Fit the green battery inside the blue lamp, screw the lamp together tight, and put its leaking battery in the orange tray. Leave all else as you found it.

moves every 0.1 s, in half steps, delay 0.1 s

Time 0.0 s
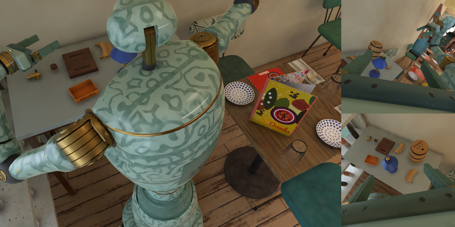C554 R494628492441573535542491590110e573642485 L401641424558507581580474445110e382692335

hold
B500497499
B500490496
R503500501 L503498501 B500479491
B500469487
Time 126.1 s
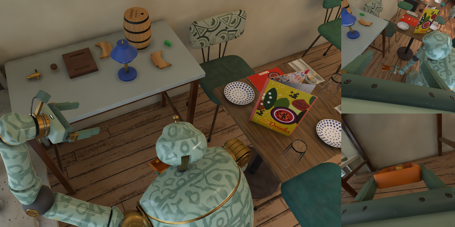C554 R493875422442508581581510558090e574818377 L438665365564552556565500424110e400706315

R443472460507464502500
R439470463507464502500
R438470464507466502500
R436468466507466502500
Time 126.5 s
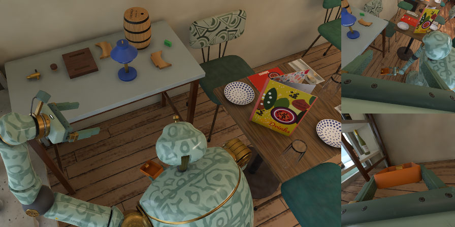C554 R480870414423504564564508576090e574818383 L438665365564552556565500424110e400706315

R432464467504466501500
R428458473504464499500
R423454477504464499500
R420448480504466499500
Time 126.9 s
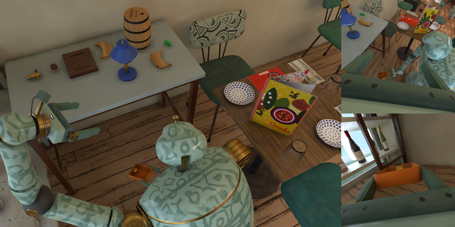C554 R466863408410502543543505590090e571817391 L438665365564552556565500424110e400706315

R418442481502468499500
R416434481501466497500
R420430480501466497500
R423424477501466497500
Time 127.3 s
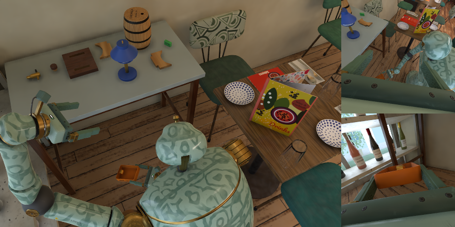C554 R449852404402503520521503598090e564813401 L438665365564552556565500424110e400706315

R430422473501468497500
R439418467501468497500
R450416462501466497500
R460416456499466498500
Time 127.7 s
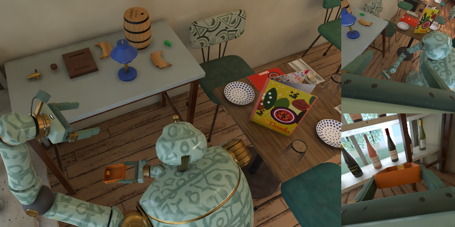C554 R434837398400505497497502600090e555808411 L438665365564552556565500424110e400706315

R472416452497466499500
R485414448498466501500
R496412444498464501500
R505414446497466499500
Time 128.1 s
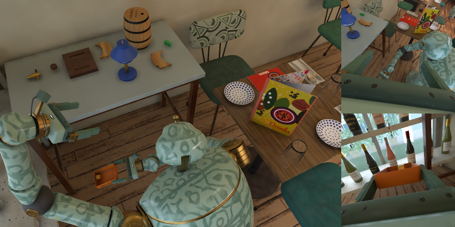C554 R427822390403507475475503597090e547798423 L438665365564552556565500424110e400706315

R512412452497470499500
R517408461499474498500
R517404467501480497500
R513398477504486494500
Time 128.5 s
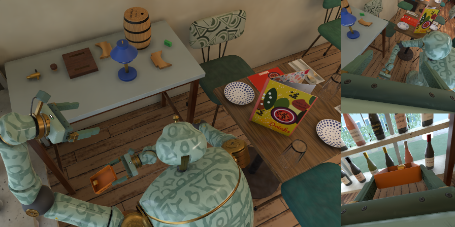C554 R429802378413508452452504588090e540781435 L438665365564552556565500424110e400706315

R511398490506494492500
R508398506509502489500
R506398511512508486500
R509400510513512483500e473450519
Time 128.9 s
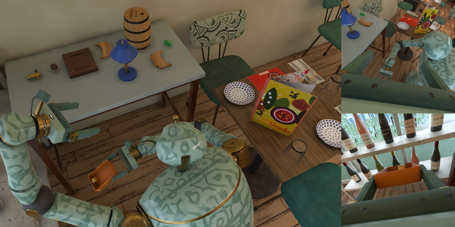C554 R431782376417516447447504585090e542783435 L438665365564552556565500424110e400706315

R516404505513514481500e468420530
R525410500514514479500e468404531
R532416496514514479500e469396527
R535430493513514481500
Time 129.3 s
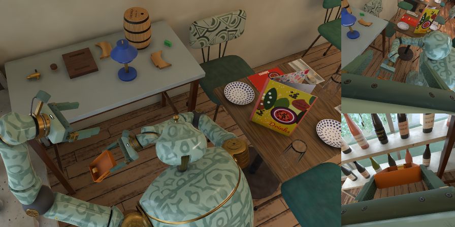C554 R434762377416533458456502590090e536768440 L438665365564552556565500424110e400706315

R534448493510510484500
R526464496507506489500
R518478496506504494500
R509490497503502497500
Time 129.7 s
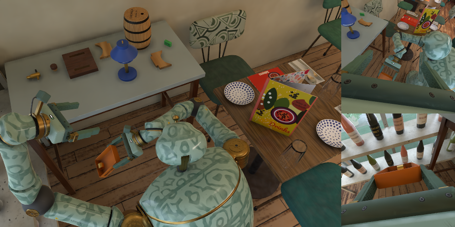C554 R441751376417545466463500593090e532751443 L438665365564552556565500424110e400706315

R503496497
hold
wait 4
R501496497
hold
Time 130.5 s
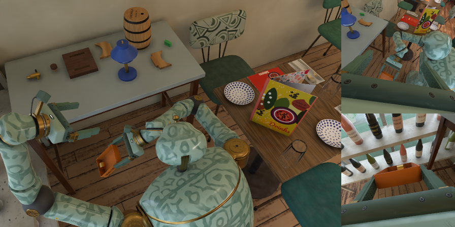C554 R442749375418548468464500593090e531749443 L438665365564552556565500424110e400706315

hold
R502498499
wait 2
R502494499
R502490499e503498497 L502500499e499500496
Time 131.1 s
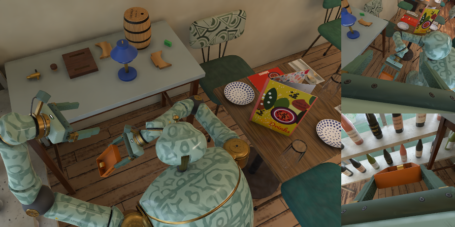C554 R442749375418548468464500593090e531748443 L438665365564552556565500424110e400706315

R501486497e504496494
R501484497e506492492 Le498500492
R501482497e506488494 L499500498e498500492
R502478499e508484493 Le498498492
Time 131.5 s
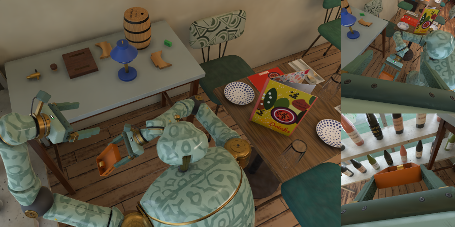C554 R442746375418548468464499593090e532747442 L438665365564552556565500424110e400706314

R501474497e508480491 Le499498490
R501470497501500502500e510476491 Le498496486
R502468499e511472488 Le499496484
R502464499e513470487 L500500500e499494484
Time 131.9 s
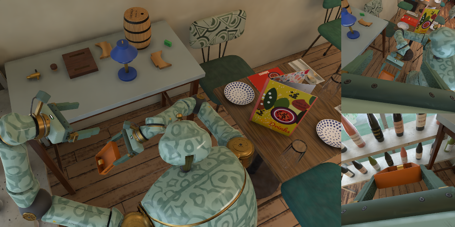C554 R442741375418548468464499593090e533743441 L438666365564552556565500424110e399705312

R502462499e512466486 Le500494481
R501460497e512464486 Le499494479
R502460499e514462485 Le501492479
R502456499e514458485 Le503490476
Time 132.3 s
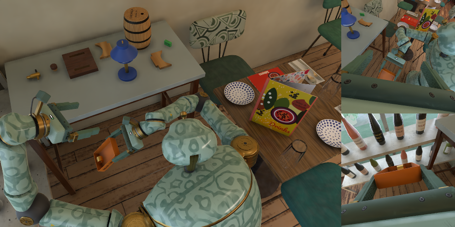C554 R442733375418547468463499593090e536736438 L438666365565552556565500424110e399704308

R502454499e514456485 Le503490476
R502454499e511456484 Le505490475
R500454500e511456484 Le505488475
R500452500e511454484 Le506486475
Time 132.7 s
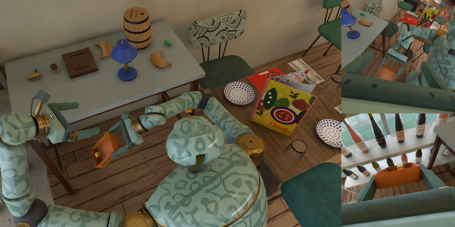C554 R443724375418548468464499593090e539727435 L438666365565552556565500424110e400702303

R502450499e511454484 Le506486475
R502452499e511454484 Le508484472
R502454499e511454484 Le508484472
R501456497e511456484 L502498499e508482474
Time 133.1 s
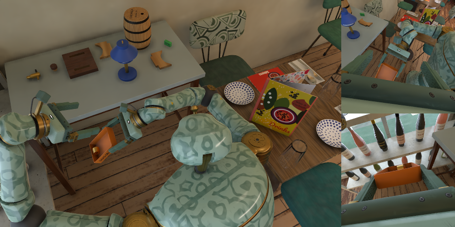C554 R442714375418548468464499593090e541717431 L438666365565552556565500424110e401699297

R502456499e511456484 Le508482474
R500456500e511456484 Le510480473
R500454500e511454484 Le510480473
R502454499e510452484 Le510478473
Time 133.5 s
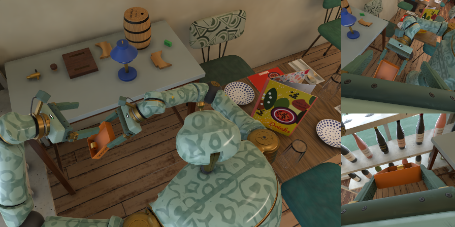C554 R442705375418547468464499593090e544708428 L438666365565552556565500424110e403695292

R502456499e510454486 Le510478473
R500458500e510456486 L500498500e511478475
R500460500e510458484 Le511478477
R502460499500500500500e510458484 Le511476475
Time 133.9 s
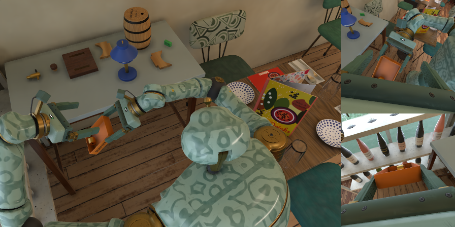C554 R442696375418547468464499593090e546698425 L438666365565552556565500424110e405691287

R502462499e510460486 Le511476475
R502466499e508462487 Le511476477
R500470500e508466487 Le511478482
R500470500e507468489 Le508482485
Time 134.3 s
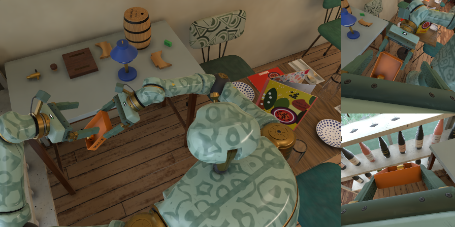C554 R442689375418548468463499593090e548690422 L438666365565552556565500424110e407686282

R500474500e504474492 L502496499e506484487
R500476500e503478495 Le505486490
R502478499e503480495 Le506488492
R502482499e503482495
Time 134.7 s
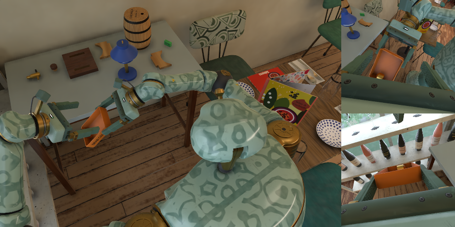C554 R442684375418548468464499593090e549684420 L438666365565552556565500424110e409682279

R502486499e503488497
Re501492497 L501498497
R500494500
hold
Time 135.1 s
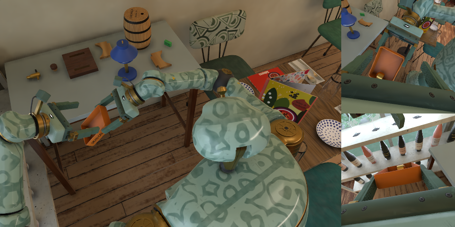C554 R442682375418548468464499593090e549681419 L438665365565552556565500424110e410681278

R502496499500500500500
hold
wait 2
B501499500
B503498500
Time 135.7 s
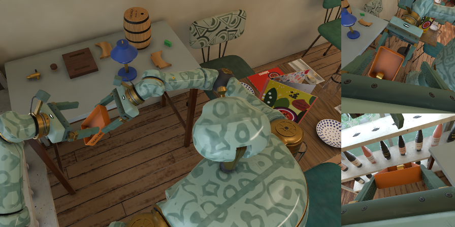C554 R442682375418548468464499593090e549681419 L438665365565552556565500424110e410681278

B505497501
B507497501
B509496501
B510495501
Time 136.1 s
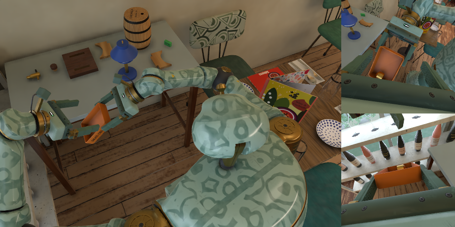C554 R442682377418548468463499593090e549681421 L438665367564552556565500424110e409681279

B511493501
B513493501
B514492501
B516491501
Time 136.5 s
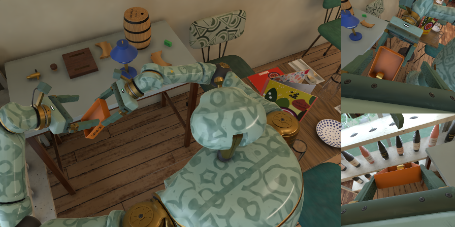C554 R441682383418548468463499593090e548681427 L437665373564552556566500424110e409681284

B517491502
B518490502
B520489502
B521489502
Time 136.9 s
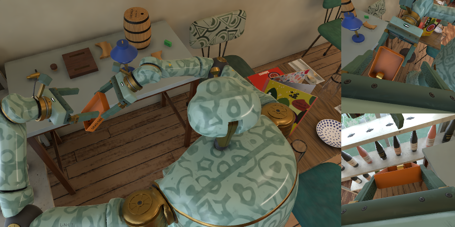C554 R439682391418548468463499593090e546681435 L435665380564552556566500425110e408681292

B522488502
B523488502
B524487502
B524487502
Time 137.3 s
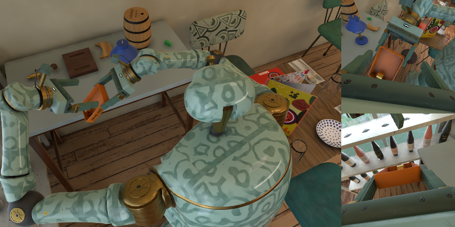C554 R437682401419548467462499593090e544681445 L434665390564552557566500425110e407681301

B524486503
B526486503
B527486503
B526486502
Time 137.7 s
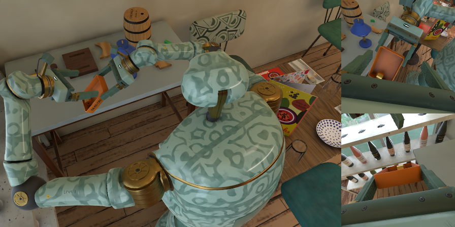C554 R435682412419548466461499592090e542681457 L431665401563552557567500426110e405681312

B526485502
B527485502
B527485503
B527486503
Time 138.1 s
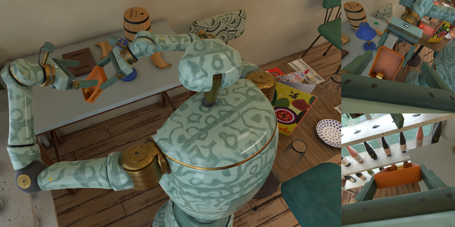C554 R433682424419548466461499592090e539681469 L429665413563552558567500426110e403681324

B527486503
B526486502
B525486502
B525486502
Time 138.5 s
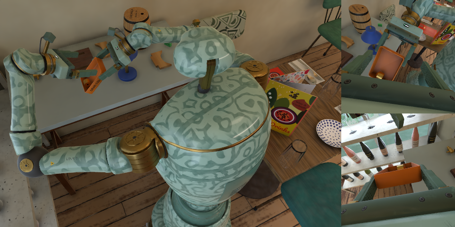C554 R430682435419548465460499592090e536681482 L426665425562552558568500427110e401681335

B525486503
B525486503
B524487502
B522488502
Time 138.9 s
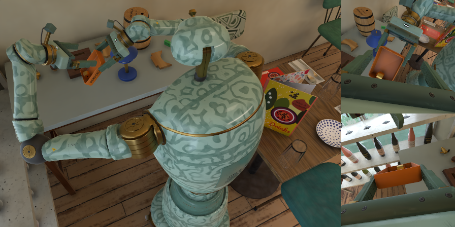C554 R428682446420548465459499591090e533681493 L424665436562552558569500427110e400681346

B521489502
B520489502
B519489502
B518490502
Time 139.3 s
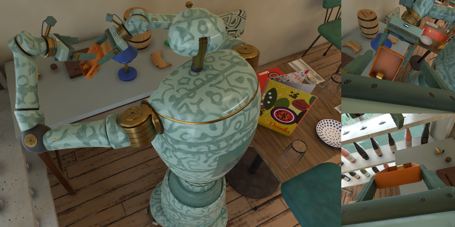C554 R426682454420548464459499591090e531681503 L422665444562552559569500427110e398681355

B517491502
B516492501
B514493501
B512493501
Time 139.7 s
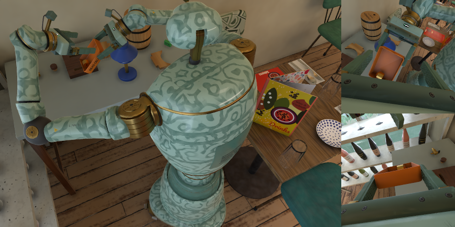C554 R424682462420548464458499591090e529681511 L420665452561552559569500428110e397681362

B510494501
B509495501
B508496501
B506497501
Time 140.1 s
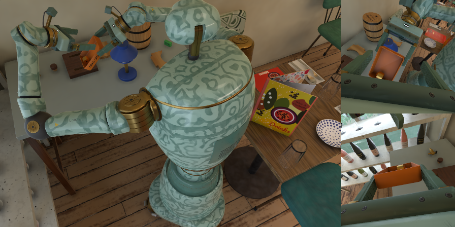C554 R423682467420548464458499591090e527681517 L419665456561552559569500428110e396681367

B504498500
B503498500
hold
hold
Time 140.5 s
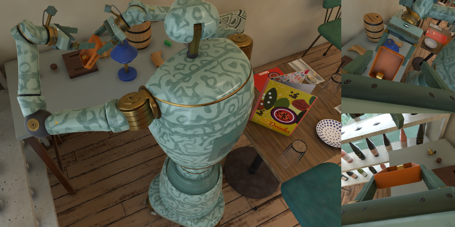C554 R422682469420548464458499591090e527681519 L419665458561552559570500428110e396681369

hold
hold
hold
hold
L497508499503502495500
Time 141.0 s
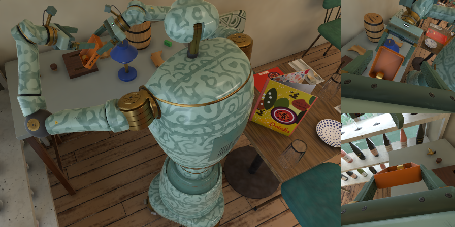C554 R422682469420548464458499591090e527681519 L419665458561552559570500428110e396681369

L492518501508506491500
L484534501513510483500
L476546504517514475500
L472554503520516470500
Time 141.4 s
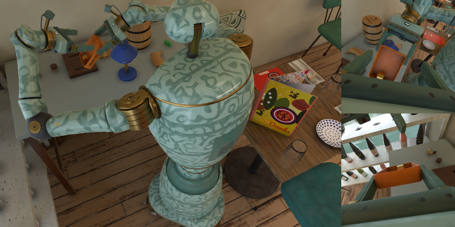C554 R422682469420548464458499591090e527681519 L418668458565548559567500426110e396685368

L471554501522518470500
L471556501522518470500
L471556501520518470500
L471558501520518470500
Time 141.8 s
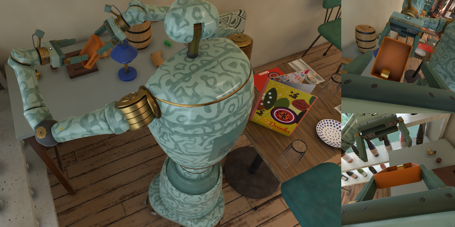C554 R422682469420548464458499591090e527681519 L411681459581520555556498418110e399695369

L473554501520518470500
L480548502519514475500
L489538506516512478500
L510524511510508486500
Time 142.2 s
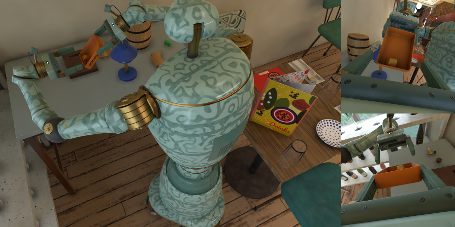C554 R422682469420548464458499591090e527681519 L405692459589495546546499411110e401702378

L528508516504506494500
L532498515502502499500
L524496509
L512496504
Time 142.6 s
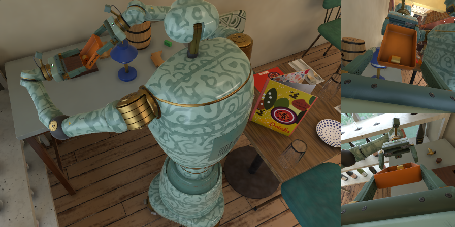C554 R422682469420548463458499591090e527681519 L409695462590487541542500409110e403706382

L504498501
hold
hold
L504498501
L507498502
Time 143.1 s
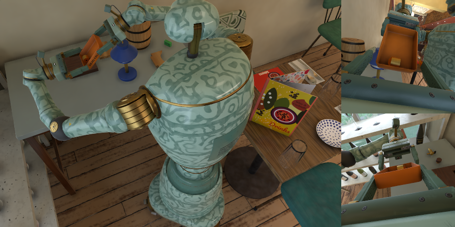C554 R422682469420548463458499591090e527681519 L410695463590487542542500409110e404707381

L515498506
L520496508
L522496510
L520496508
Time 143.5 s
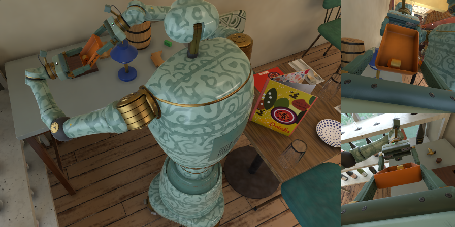C554 R422682469420548463458499591090e527681519 L413695464590487542542500409110e404708381

L515498506
L509498503
hold
hold
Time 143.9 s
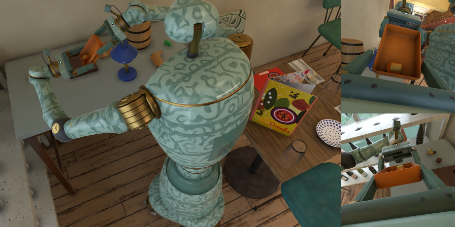C554 R422682469420548463458499591090e527681519 L416694465590487542542500409110e405709382

L502500499
hold
L502498499500500500470
hold
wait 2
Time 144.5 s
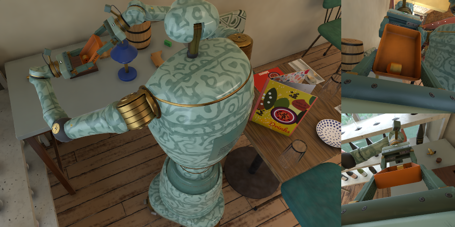C554 R422682469420548463458499591090e527681519 L416694466590487542542500409089e405709382

hold
hold
R502500499500500500520
hold
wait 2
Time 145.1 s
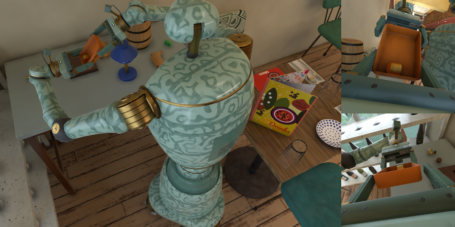C554 R422682469420548463458499591110e527681519 L416694466590487542542500409089e405709381

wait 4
R504496501 L499502498
R509492503 L496506495
R520488508 L489516493
R534486514 L482526489
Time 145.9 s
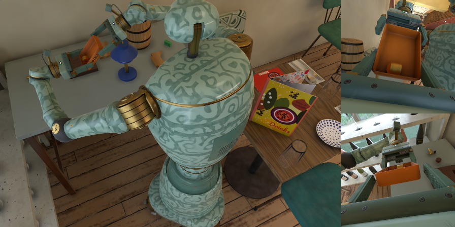C554 R424681469420548463458499591110e527681519 L415695465590487542542500409089e405709381

R546484519 L475536489499500503500
R553484520 L471544488497500505500
R548488518 L472546490495498510500
R536492513 L475546494490496516500
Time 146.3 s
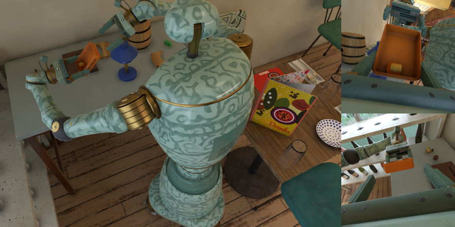C554 R433678473420548464458499591110e535680523 L410704463590489542542500409089e404708382

R521496506 L478544497486494521500
L479544499485492526500
L479544501485492526500
L479544501485494526500
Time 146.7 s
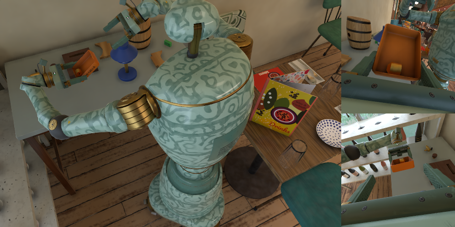C554 R437678475420548464458499591110e539680525 L405713462588508546546499411089e403705382

L479542501483494526500
L479542499484492528500
L479544499485492526500
L477542499485492526500
